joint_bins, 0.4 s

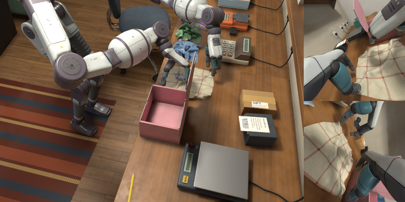R joints 75 33 -77 106 7 -95 43, 720 -140 817, 12 -60 -79, 98 19 1, 62, tips 21 2 153, 21 114 155, 9 54 93. L joints 66 23 -40 78 58 -63 -25, 834 48 808, 4 -6 -100, -60 80 -8, 33, tips 21 -21 154, 22 -95 155, 9 -55 93. Torso joints 476. Base. Camera 1005 -1024 1743, -28 60 -75, 91 42 0

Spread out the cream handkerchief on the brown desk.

118 129 147 145 151 139 148 89 128 138 128 128 121 128 128 128 128 130 116 130 121 147 136 98 82 128 128 128 128 128 128 128 128 128 128 128 128 128
